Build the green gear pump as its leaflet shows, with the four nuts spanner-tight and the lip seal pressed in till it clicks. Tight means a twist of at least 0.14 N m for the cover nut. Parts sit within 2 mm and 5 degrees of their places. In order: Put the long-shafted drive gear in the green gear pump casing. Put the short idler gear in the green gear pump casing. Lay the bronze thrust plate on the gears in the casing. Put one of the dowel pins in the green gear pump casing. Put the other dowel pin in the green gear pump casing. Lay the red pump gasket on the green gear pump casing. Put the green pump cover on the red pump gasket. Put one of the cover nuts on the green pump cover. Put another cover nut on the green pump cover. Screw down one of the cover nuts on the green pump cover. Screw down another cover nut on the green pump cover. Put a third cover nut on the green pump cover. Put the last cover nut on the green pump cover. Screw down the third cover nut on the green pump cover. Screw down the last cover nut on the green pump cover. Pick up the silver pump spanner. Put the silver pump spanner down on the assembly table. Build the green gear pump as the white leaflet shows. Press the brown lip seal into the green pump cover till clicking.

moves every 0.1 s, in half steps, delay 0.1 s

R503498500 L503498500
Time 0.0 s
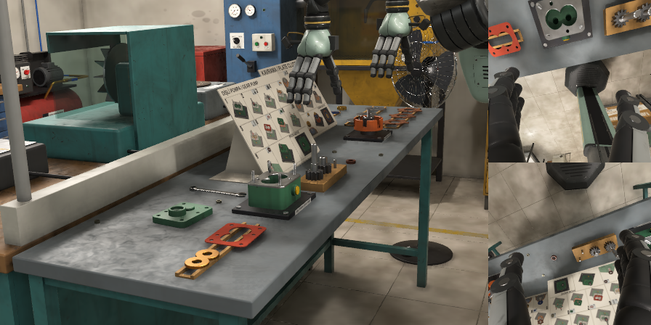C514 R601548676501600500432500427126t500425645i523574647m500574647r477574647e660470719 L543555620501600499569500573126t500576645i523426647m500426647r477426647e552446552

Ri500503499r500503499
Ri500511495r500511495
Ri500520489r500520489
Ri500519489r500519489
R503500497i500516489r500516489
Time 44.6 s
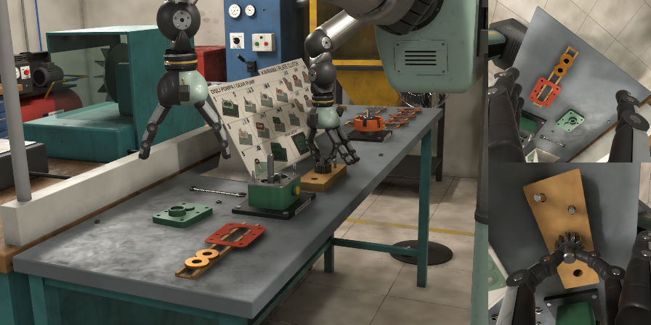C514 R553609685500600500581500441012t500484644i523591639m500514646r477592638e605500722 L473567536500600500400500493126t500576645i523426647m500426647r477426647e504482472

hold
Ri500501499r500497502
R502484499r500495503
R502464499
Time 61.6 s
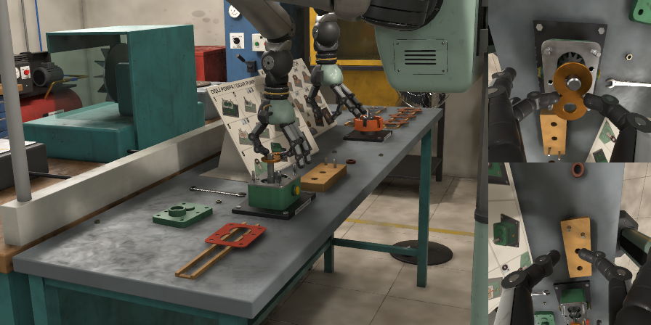C514 R558583705500600500588500452024t500478644i523602629m500520646r477601631e626490722 L518596633497600501411497545029t500527630i523422645m500480631r477422645e493487575

L502508496
L502508496
L500508497
L500508497
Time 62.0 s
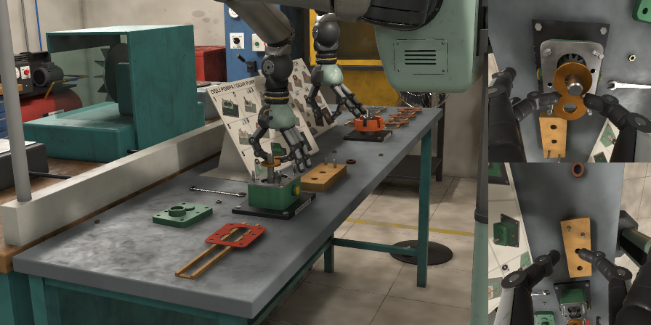C514 R558583705500600500588500452024t500478644i523602629m500520646r477601631e626490722 L518599633497600501411497545029t500527630i523422645m500480631r477422645e493488575

L500510497
L502510499
L503508497
L502508496
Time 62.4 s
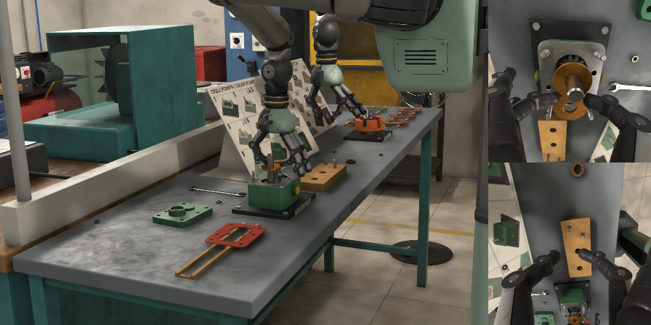C514 R558583705500600500588500452024t500478644i523602629m500520646r477601631e626490722 L518602633497600501411497545029t500527630i523422645m500480631r477422645e493490576

L500508497
L502508499
L502510499
L500510497
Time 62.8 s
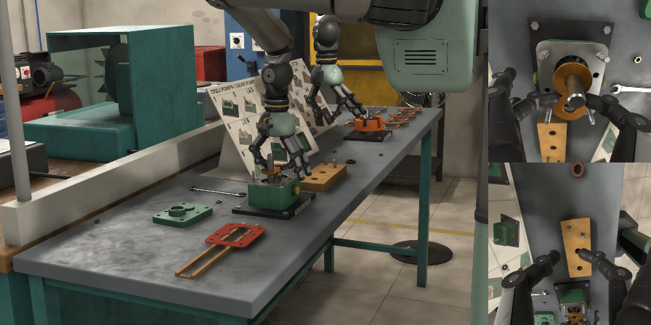C514 R558583705500600500588500452024t500478644i523602629m500520646r477601631e626490722 L518604633497600501411497545029t500527630i523422645m500480631r477422645e493492576

L502510496
L502508496
L502508499
L502496499
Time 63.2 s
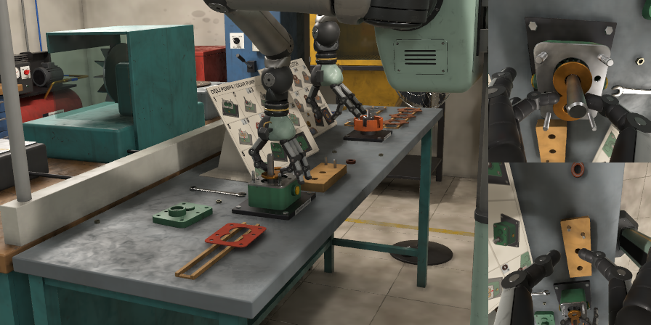C514 R558583705500600500588500452024t500478644i523602629m500520646r477601631e626490722 L517606633497600501411497545029t500527629i523422645m500480631r477422645e493493576

hold
hold
L503496497
hold
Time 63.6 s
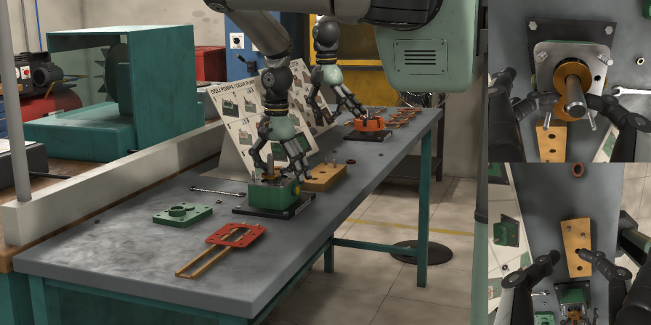C514 R558583705500600500588500452024t500478644i523602629m500520646r477601631e626490722 L518606633497600501411497545029t500527630i523422645m500480631r477422645e493493576

hold
hold
L502496499496496501500
L500494500492492499500
hold
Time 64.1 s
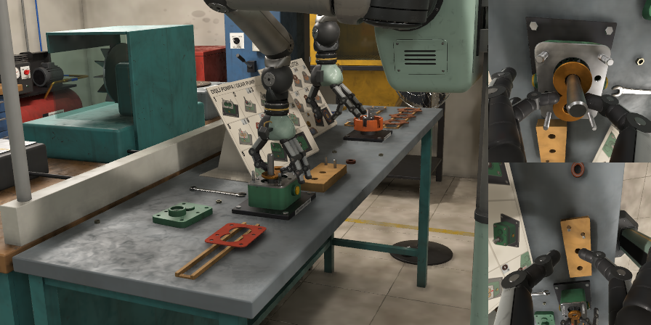C514 R558583705500600500588500452024t500478644i523602629m500520646r477601631e626490722 L518606633497600499411498545029t500527630i523422645m500480631r477422645e494493577

L500496497497498500500
hold
hold
hold
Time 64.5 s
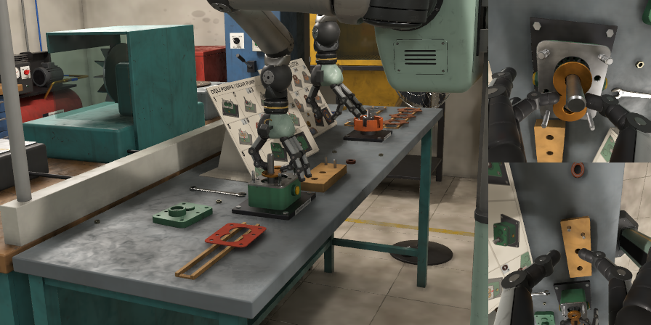C514 R558583705500600500588500452024t500478644i523602629m500520646r477601631e626490722 L518605633498600496409500542029t500527630i523422645m500480631r477422645e495493579

hold
L501498494
hold
L499498496
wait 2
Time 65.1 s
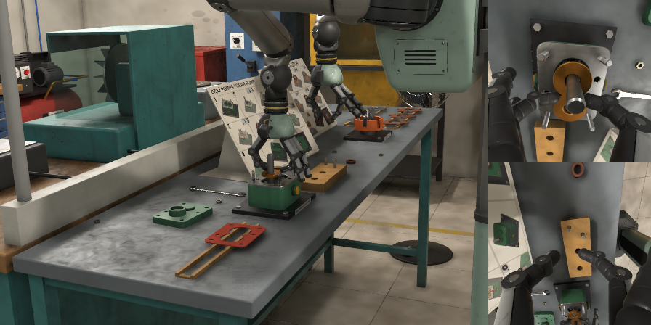C514 R558583705500600500588500452024t500478644i523602629m500520646r477601631e626490722 L517605633498600496409499542029t500527630i523422645m500480631r477422645e495493578

hold
L500500497
L502504496
L503508497
L502510499
L500510497
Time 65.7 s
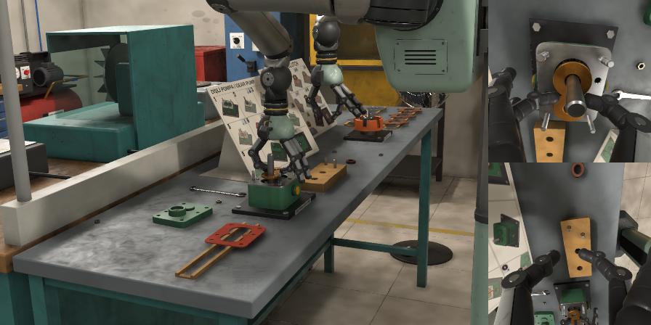C514 R558583705500600500588500452024t500478644i523602629m500520646r477601631e626490722 L517607633498600496409500542029t500527630i523422645m500480631r477422645e495494579

L500508497
L500508497
L502508496
L502506496
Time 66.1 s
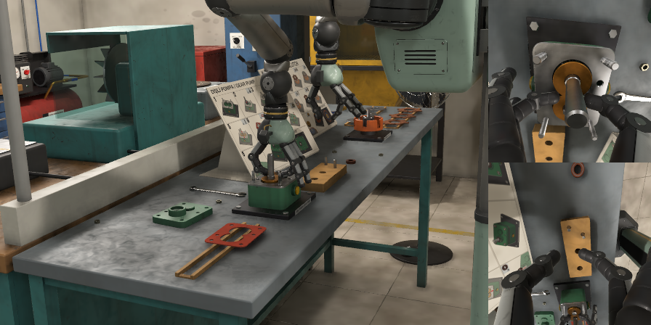C514 R558583705500600500588500452024t500478644i523602629m500520646r477601631e626490722 L517609633498600496409500542029t500527630i523422645m500480631r477422645e495496579

L502502499
L500498497
hold
hold
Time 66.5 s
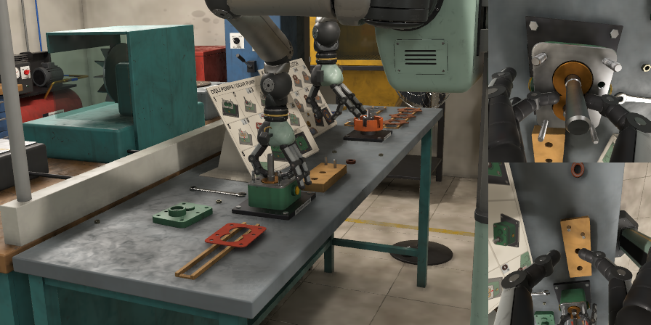C514 R558583705500600500588500452024t500478644i523602629m500520646r477601631e626490722 L517610633498600496409500542029t500527630i523422645m500480631r477422645e495497579

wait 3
R504510492500530500500m500499500 Lt500493497m500509496
R506520488500562500500m500498500 Lt500498499m500503499
R507524487500572500500t500504499i500498502m500492498r500500499 Lt500501500m500499500
R506524485501574502500t500502500i500501500m500499500r500502498 L502494499
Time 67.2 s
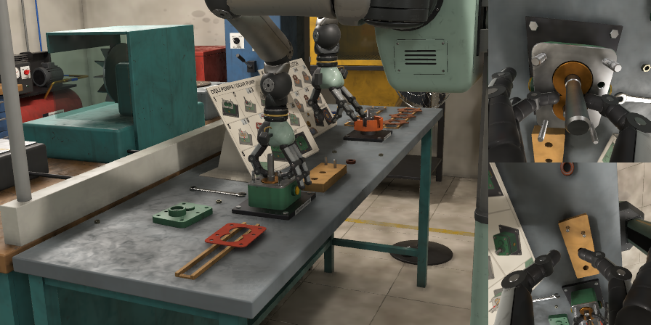C514 R558585704500600499575500434023t500478644i523602629m500519646r477601631e626491722 L517610633498600496409500542029t500527630i523422645m500480631r477422645e495497579

R506526485501574502500t500503500i500499501m500495499r500501499 L502468499t500502500
R509526485500574500500t500499501i500501499m500503501r500503497e490502500 L501440494t500503500i500491495m500495500r500491495
R509524485500572500500t500500501r500504496 L494436477t500505500i500486492m500493500r500486492
R506522485500572500500m500503501 L483448454t500503499i500484491m500494499r500484491
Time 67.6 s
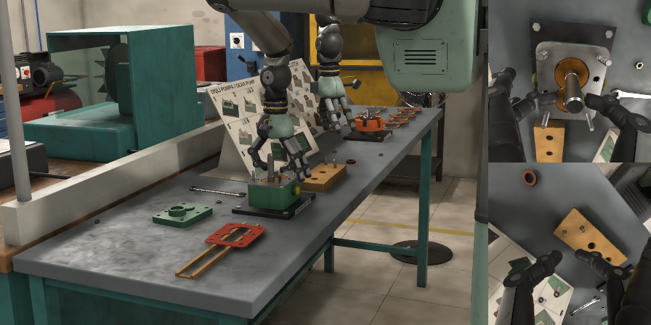C514 R560591702500600500528500404017t500481644i523601631m500515646r477599632e625493723 L517603633498600496409499542032t500528630i523421645m500478631r477421645e494492578

R506524485500574500500r500503498 L470464429t500501499i500485490r500485490
R506524485500574500500 L464478411502500499500t500499500i500489492r500489492
R506524485500572500500r500503497 L460486404
R507524487503574500500 L459486399e472478402
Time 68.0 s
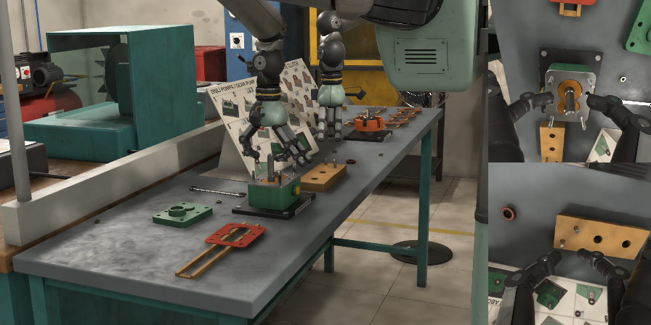C514 R561597699500600500474500403020t500480645i523601631m500518646r477601631e624496723 L512595619498600497409499542040t500530629i523402633m500472631r477402633e488486563

R507524487501572502500e486508499 L460486404i500497497r500497497
R507526487500574500500e488506502 L462484402500500500500
R507524487500574500500e484508500 L460484404502500499500i500497497r500497497
R507524487501568502500e488512502 L459486402
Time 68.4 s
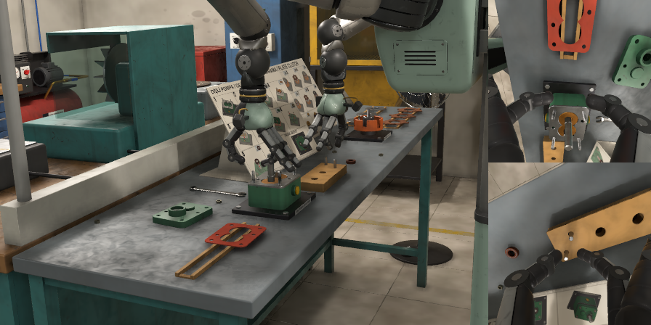C514 R562603697500600500427500432020t500480645i523601631m500518646r477603629e622498723 L503592598498600498409499542040t500530629i523400632m500472630r477400632e482481541

R505512491501540502500e494506499 L462486402
R502502496500516500500 L462486402
L462486402
R502498499 L460484404502500499500
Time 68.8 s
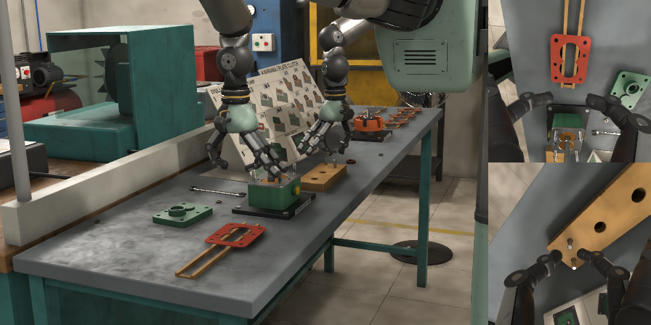C514 R562606695500600500409500459020t500480645i523601631m500518646r477603629e621499723 L494589577499600499409499542040t500530629i523400631m500472630r477400631e483479516

L461486405
L461486405e539504406
L461486405e543508413
L459484405500500500500e549516411
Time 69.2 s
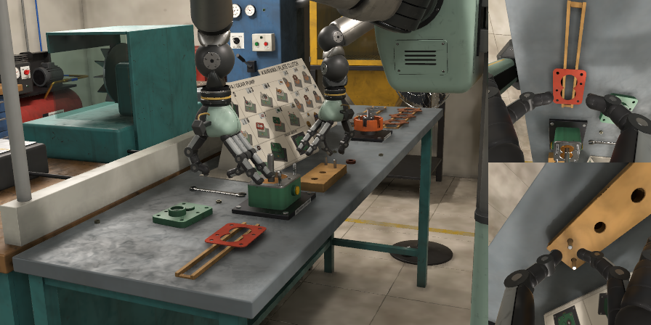C514 R563606695500600500409500459020t500480645i523601631m500518646r477603629e621499723 L485586557499600500409500542040t500530629i523400631m500472630r477400631e491481492

L460486404e551520420
L464486411500500500500
L479492445
L495496481
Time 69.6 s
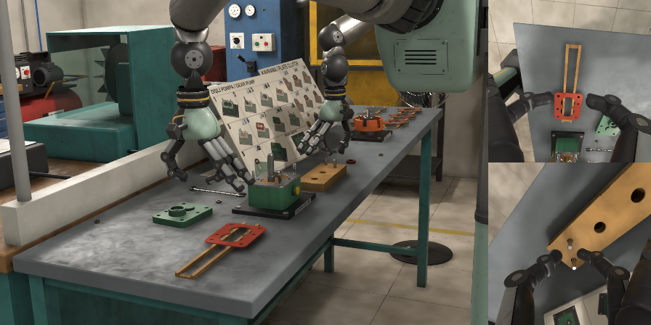C514 R562606695500600500409500459020t500480645i523601631m500518646r477603629e621499723 L477584538500600500410500543040t500530629i523400631m500472630r477400631e503485473

hold
hold
hold
hold
